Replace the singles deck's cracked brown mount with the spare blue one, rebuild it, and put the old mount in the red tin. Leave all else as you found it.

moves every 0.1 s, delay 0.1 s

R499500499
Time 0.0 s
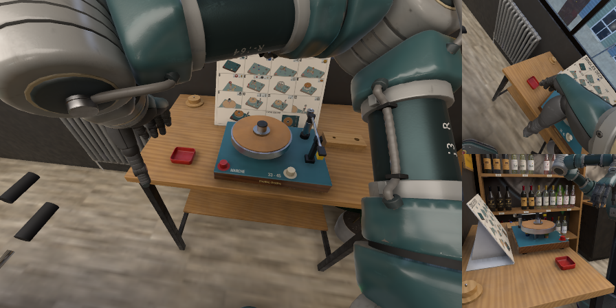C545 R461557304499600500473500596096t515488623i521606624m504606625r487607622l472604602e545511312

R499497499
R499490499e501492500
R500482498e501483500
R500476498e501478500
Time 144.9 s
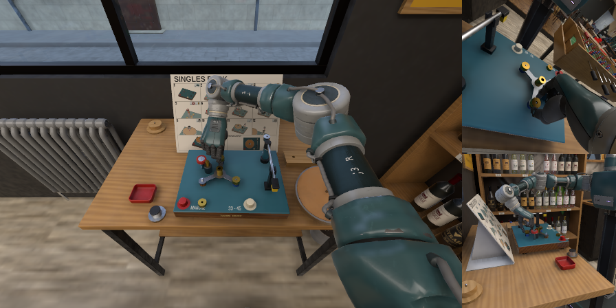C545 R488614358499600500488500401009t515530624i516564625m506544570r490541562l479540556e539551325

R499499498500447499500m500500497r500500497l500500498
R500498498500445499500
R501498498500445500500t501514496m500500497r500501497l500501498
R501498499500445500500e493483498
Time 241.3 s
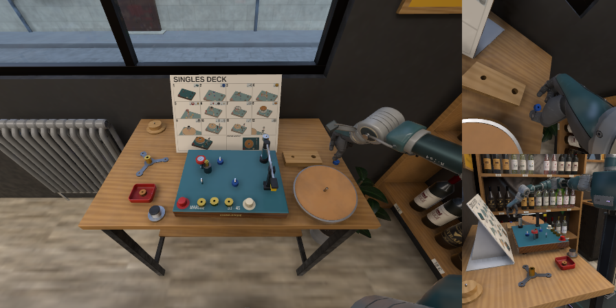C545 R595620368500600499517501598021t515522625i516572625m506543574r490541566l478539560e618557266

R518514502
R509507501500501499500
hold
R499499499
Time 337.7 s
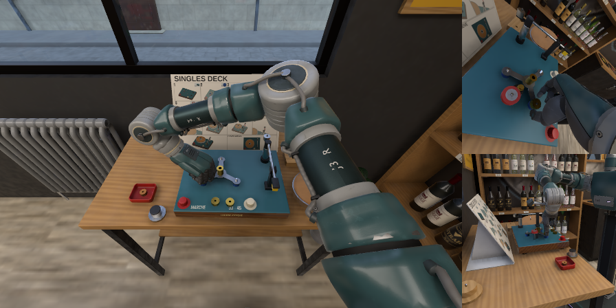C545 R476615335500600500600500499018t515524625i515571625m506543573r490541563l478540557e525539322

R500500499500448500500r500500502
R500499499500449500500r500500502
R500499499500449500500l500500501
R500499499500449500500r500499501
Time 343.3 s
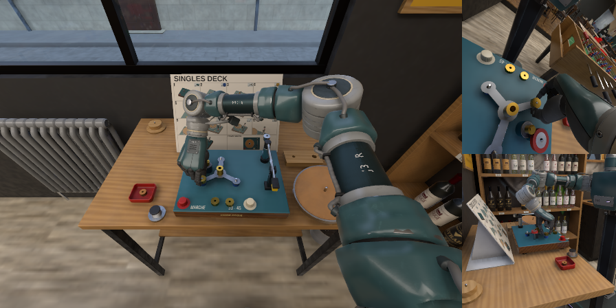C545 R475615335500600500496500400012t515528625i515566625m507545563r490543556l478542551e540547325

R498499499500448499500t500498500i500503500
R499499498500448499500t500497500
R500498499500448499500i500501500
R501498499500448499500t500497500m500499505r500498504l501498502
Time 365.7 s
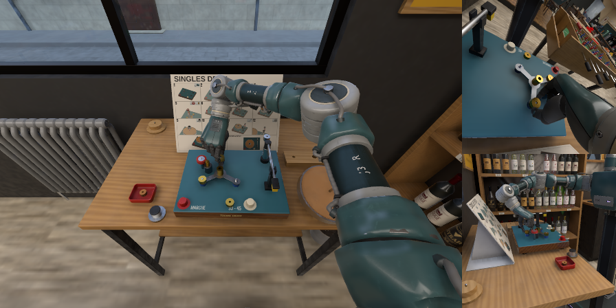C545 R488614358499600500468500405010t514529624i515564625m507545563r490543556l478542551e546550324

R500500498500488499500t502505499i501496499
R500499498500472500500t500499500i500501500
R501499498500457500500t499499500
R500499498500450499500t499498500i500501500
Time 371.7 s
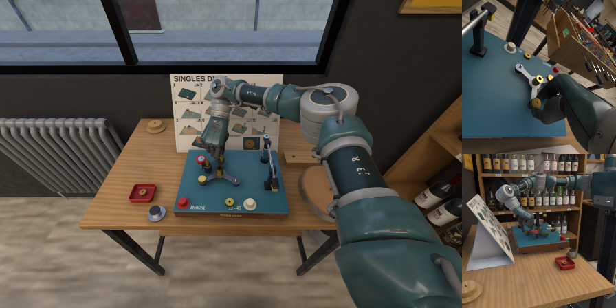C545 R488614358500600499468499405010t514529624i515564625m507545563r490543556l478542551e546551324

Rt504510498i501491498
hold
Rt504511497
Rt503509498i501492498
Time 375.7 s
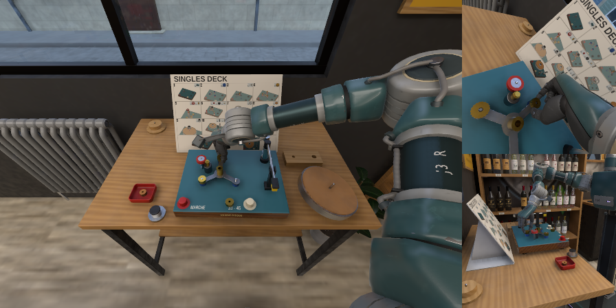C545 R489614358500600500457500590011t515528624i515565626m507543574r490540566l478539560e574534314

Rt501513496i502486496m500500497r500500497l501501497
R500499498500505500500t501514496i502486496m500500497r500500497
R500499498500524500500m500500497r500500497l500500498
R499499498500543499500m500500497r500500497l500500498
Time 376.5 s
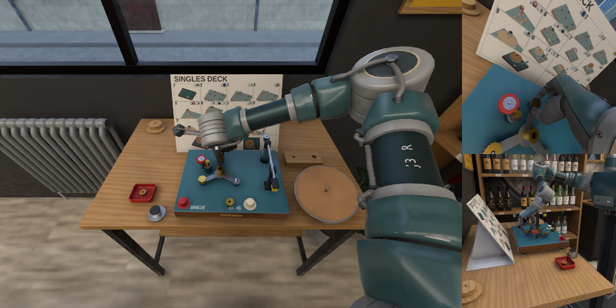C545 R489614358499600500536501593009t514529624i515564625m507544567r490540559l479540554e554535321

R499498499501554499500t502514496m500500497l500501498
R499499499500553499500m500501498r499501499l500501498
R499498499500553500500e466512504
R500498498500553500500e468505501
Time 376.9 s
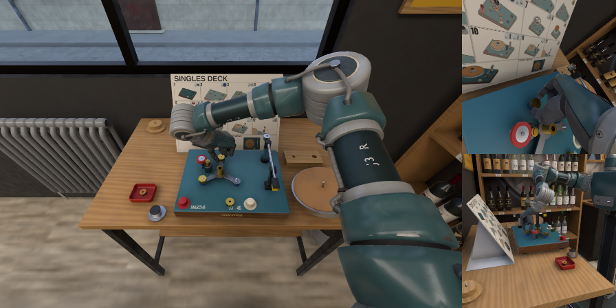C545 R489614358500600500591500540010t514529624i515563625m507544564r490541557l478542551e539540324

R500499498500553499500t503514496m500500499r500502499e470506500
R499498499501553499500e475507499
R499498499501553500500
R499498499501553500500
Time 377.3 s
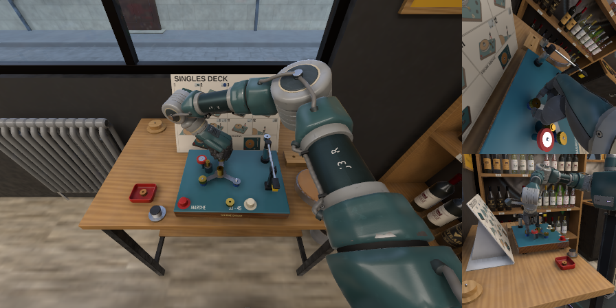C545 R489614357500600500593500464010t514529624i515563625m507545563r490543556l478542551e529543323

R499499500501553500500
R499499500501553500500e505512501
R500499499501553501500
R500499499501553501500
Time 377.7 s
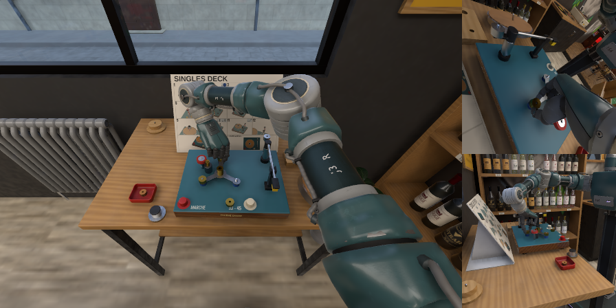C545 R489615358501600500540500409010t514529624i515564625m507545563r490543556l478542551e532548324

R500499500501553501500
R500499500500548500500
R500499499500529500500
R500499499501511501500
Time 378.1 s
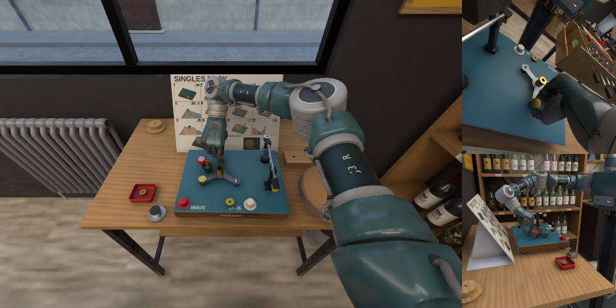C545 R489614358501600499471499404010t514529624i515564625m507545563r490543556l478542551e544549324

R500499499501502501500
Rt504513497
hold
R500499499501498500500t503510498i502490497
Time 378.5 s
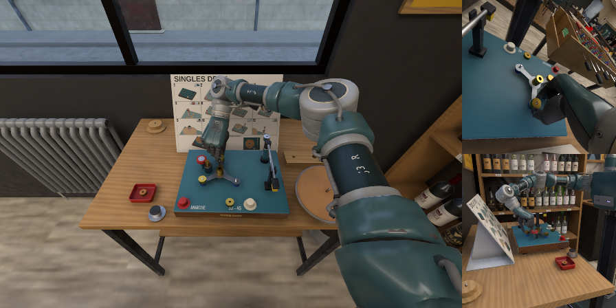C545 R489614358500600499467499406010t514529624i515564625m507545563r490543556l478542551e546549324

R500499499501494500500t500503499i500497499
R500499499500487500500t499499500i500501500
R500499498500471500500t499498500i500501500
R499499498500456499500t499498500i500501500
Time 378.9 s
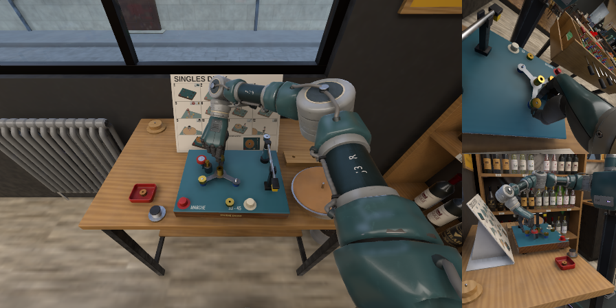C545 R489614358499600500481500402012t514528624i515566626m507545563r490543556l478542551e540549325

R499499498500449499500t500497500i500501500
R499499498500448499500t500496500i500503500e470494498
R500499498500448499500t500498500
R500499498499447499500t500499500m500499505r500498503l500498504
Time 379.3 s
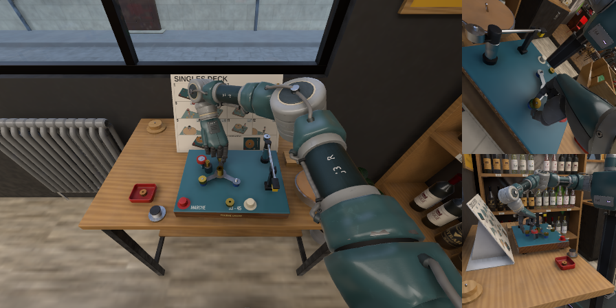C545 R489614358500600500552500415017t514525624i515568626m507545563r490543556l478542551e529546324

R500499498499448500500t501499500m500498507r500499503l500499503
R500499499500448500500m499499509r500498506l501498506e503482498
R501499499500448500500m499500506r500499504l501500503
R500499498500449499500m499501504l500500503
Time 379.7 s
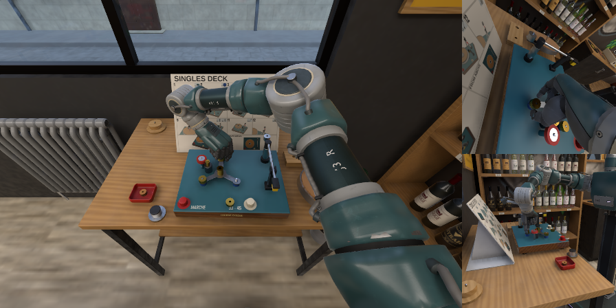C545 R489614358499600500597500476017t515524624i515570626m506543571r490541561l478540556e531539323

R500500498500449500500r500500502l500500502
R500500499500449500500r500500502
R500499499500449500500m500500501r500500502e527482495
R499499499499449500500r500500502l500500501
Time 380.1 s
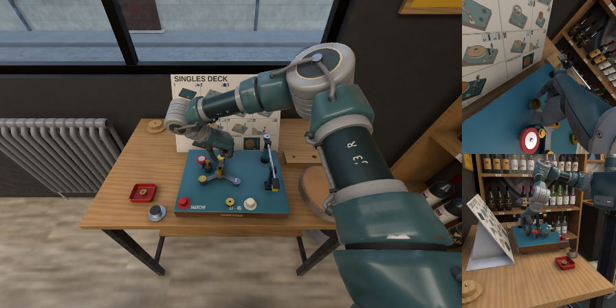C545 R490614358500600500587500549018t515524624i515570626m506543573r490541564l478540558e541532322

R499499499499448500500
R500500499500448500500
R500500499500449501500r500499501l501499501e550509492
R500500499499449501500
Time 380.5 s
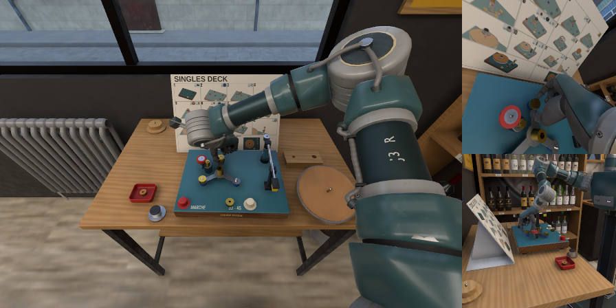C545 R489614358500600500528500596018t515524624i515570626m506543574r490541565l478540559e559530319

R500500500500450501500
R499500499500454501500e541517488
R499500500500472501500
R500500501500490501500
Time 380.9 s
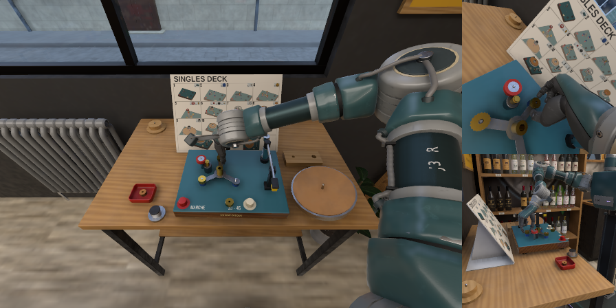C545 R489614358500600500460501592018t515524624i515570626m506543574r490540566l479539560e574535314

R499499500
hold
hold
Rt500504500i500494499
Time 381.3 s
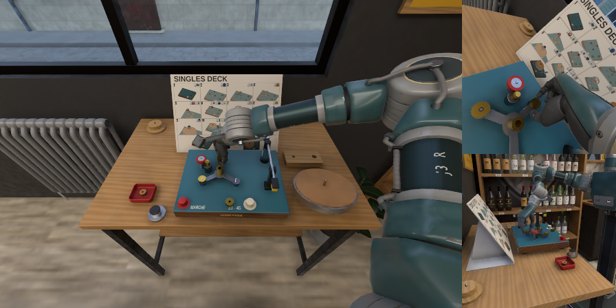C545 R489614358500600500457500590018t515524624i515570626m506543574r490540566l479539560e575535314

Ri500493499
Rt500504500i500494500
Rt500504500i500501500
Rt500501500i500498500
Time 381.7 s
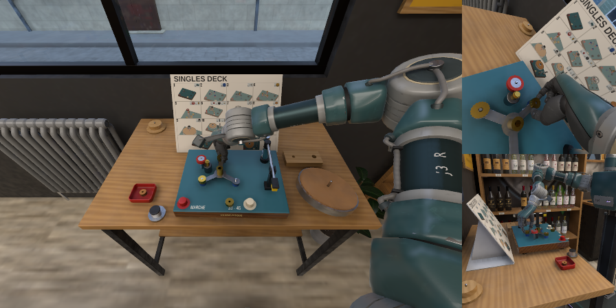C545 R489614358500600500457500590012t515527624i515565626m506543574r490540566l479539560e575535314

Rt501505499i501493498m500500499r500500499l500501499
Rm500500497r500500497l501500497
Rt501506499i501492498m500500497
R499500498500508500500m500500497r500500497l500500497
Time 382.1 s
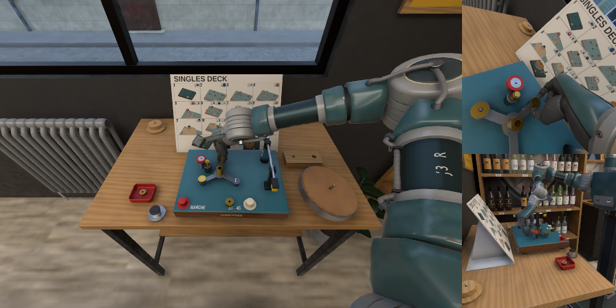C545 R489614358500600499457500590011t515528624i515564625m506543572r490540564l479539558e575535314

R499500498500528499500m500500497r500500497l500500497
R499499498500545499500t501507498i501492498m500500497r500500497
R499499498501552499500t501508498i501490498m500500497r500500497l501501498
R500499499501554499500t502510497i502489497m500500497r500500497l501501498
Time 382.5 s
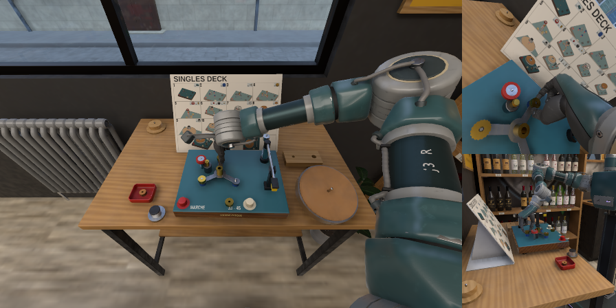C545 R489614358499600499501501600010t514529624i515564625m506543568r490540561l479539555e563535319

R500499499501554499500t502512497i501488496m500500497l500501498e453502512
R500499499501554499500t503513497i502487496m500500497r500501498
R499499498501554499500t503515496m500501498l500501499
R499499498501554499500m500501498l500501499
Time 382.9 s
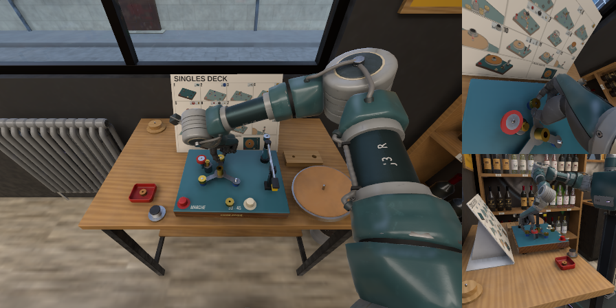C545 R489614358499600500572501570010t514528624i515563625m506544564r490540558l479540553e545538323

R499499499500553499500r499501499l500501499e463508503
R499499499500553500500m500501499e467502500
R500498499501554500500e469503500
R500499499501554499500t504514496r500501499
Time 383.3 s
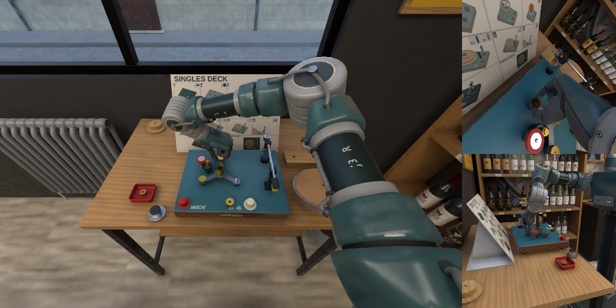C545 R489615358499600500600501499010t514529624i516563625m506545563r490541557l478541552e532540323

R499499499500554500500
R499499499500554500500
R500499500500553500500
R500499499501553500500e508512502
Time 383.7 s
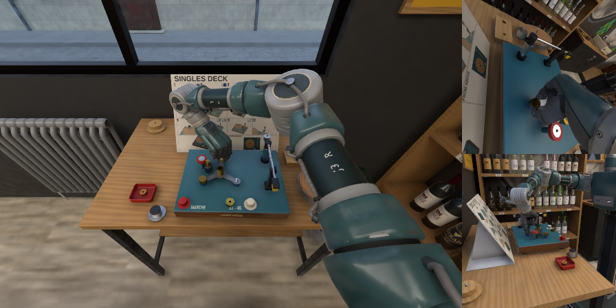C545 R489614357500600500570500428010t514529624i516564625m506545563r490542556l478541551e529548324

R500499499501553500500
R500499500501553500500
R500500500501554501500
R500500499500546501500
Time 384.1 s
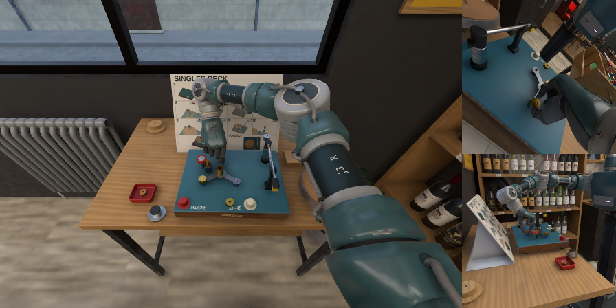C545 R489614358501600500500500400010t514529624i516564625m506545563r490542556l478541551e540550325

R501499499500526501500
hold
Rt505513497r500501499
Rt505512497i501488496
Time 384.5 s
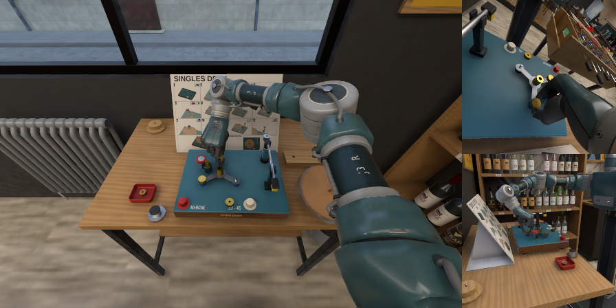C545 R489614358500600500467500405010t514529624i516564625m506545563r490542556l478541551e546550324

Rt505507498i500493498
Rt504506499i500494499
Rt503506499i501494499m500500501r500500501
R500500499500496500500t500502499i500497499m500500501r500500501
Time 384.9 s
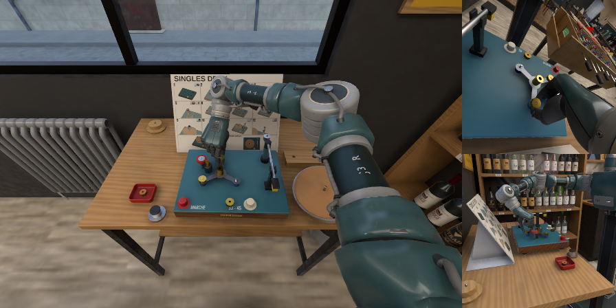C545 R489614358500600500468500405011t516529624i515564626m506545563r490543556l478541551e546550324

R500500499500489500500t499500500i500500499m500500499r500500499
R499500498500474500500t499499500i500500499m500500499r500500499e474500501
R500499498500458499500t499498500i500501500
R499498498500450499500t499497500i500501500
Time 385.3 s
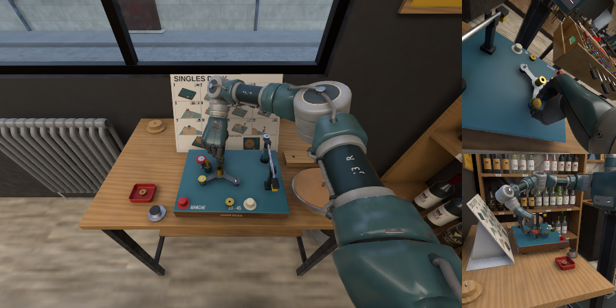C545 R489614358499600500494500400013t516527624i515566625m506545562r490542556l478541551e537550325

R499498498500448500500t499496500i500503500
R500499498500448500500t500497500i500503500m500500502r500499502l500499502
R500499498500448499500m500498507r500499504
R500499499500448499500m500499508r500497504l500498505e493483497
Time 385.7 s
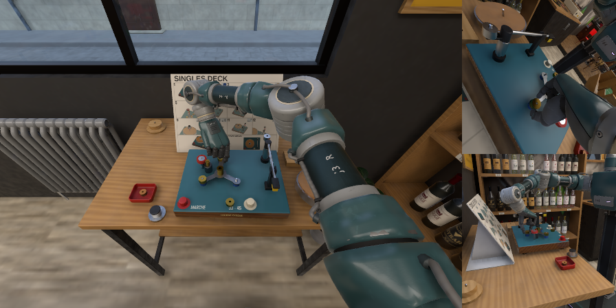C545 R489614358499600500565501424018t515524624i515569625m506545563r490542557l478541552e529546324

R499499499500448499500i500501500m500499507r500499506
R500499499500448500500m500500505
R500499499499448500500l501500502
R500499499499448500500m500500502r500500502
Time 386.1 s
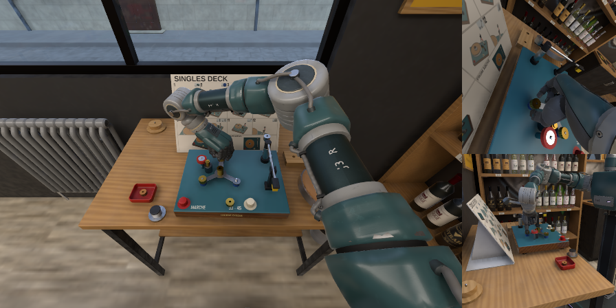C545 R490614358499600500600501491018t515523624i515570625m506543572r490540563l478539557e533538323

R500499498500449500500m500500502r500500502l501500502
R500500498500449500500l500500502
R499500499500449500500r500500501
R499499500500449500500e535488493
